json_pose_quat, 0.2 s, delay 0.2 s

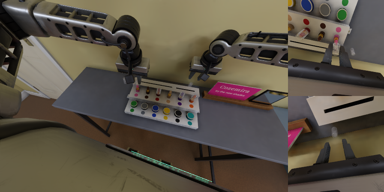R 542 -119 87, 27 3 -96, -8 100 1, 35. L 387 148 128, 18 1 -98, -7 100 0, 18. Base. Head 18 55. Camera 109 22 443, 54 18 -82, 31 -95 0
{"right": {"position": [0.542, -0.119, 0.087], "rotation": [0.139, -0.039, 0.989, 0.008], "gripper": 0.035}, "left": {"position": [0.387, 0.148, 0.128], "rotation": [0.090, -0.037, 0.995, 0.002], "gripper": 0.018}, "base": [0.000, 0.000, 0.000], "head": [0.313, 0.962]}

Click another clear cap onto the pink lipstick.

{"right": {"position": [0.542, -0.120, 0.050], "rotation": [0.140, -0.040, 0.989, 0.004]}, "left": {"position": [0.387, 0.148, 0.108], "rotation": [0.095, -0.037, 0.995, -0.001], "gripper": 0.009}, "head": [0.310, 0.959]}
